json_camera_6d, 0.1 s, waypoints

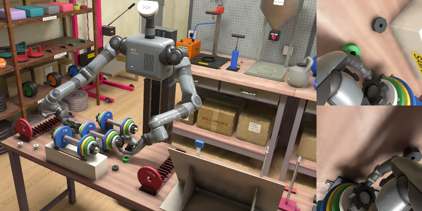R -454 124 1752, 88 25 -41, 9 75 66, 28, tips 16 15 124, 26 75 125, 6 45 63, -14 43 56. L -189 200 1626, -88 -25 40, 18 -96 -20, 29, tips 17 -15 123, 26 -76 125, 6 -45 63, -14 -42 56. Base. Camera 972, 5 -90 -43
{"right": {"position": [-0.454, 0.124, 1.752], "rotation": [-0.473, 0.616, -0.630, 0.092, 0.745, 0.661], "gripper": 0.028, "thumb": [0.016, 0.015, 0.124], "index": [0.026, 0.075, 0.125], "middle": [0.006, 0.045, 0.063], "ring": [-0.014, 0.043, 0.056]}, "left": {"position": [-0.189, 0.200, 1.626], "rotation": [-0.439, 0.102, -0.893, 0.182, -0.963, -0.200], "gripper": 0.029, "thumb": [0.017, -0.015, 0.123], "index": [0.026, -0.076, 0.125], "middle": [0.006, -0.045, 0.063], "ring": [-0.014, -0.042, 0.056]}, "base": [0.000, 0.000, 0.000]}

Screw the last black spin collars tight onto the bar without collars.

{"right": {"position": [-0.446, 0.107, 1.759], "rotation": [-0.481, 0.480, -0.733, 0.014, 0.841, 0.541], "gripper": 0.041, "thumb": [0.016, 0.007, 0.124], "index": [0.027, 0.087, 0.125], "middle": [0.006, 0.044, 0.073], "ring": [-0.013, 0.041, 0.065]}, "left": {"position": [-0.194, 0.189, 1.609], "rotation": [-0.465, 0.265, -0.844, 0.103, -0.931, -0.349], "gripper": 0.041, "thumb": [0.017, -0.008, 0.123], "index": [0.027, -0.087, 0.125], "middle": [0.006, -0.044, 0.074], "ring": [-0.013, -0.040, 0.066]}, "base": [0.000, 0.000, 0.001]}
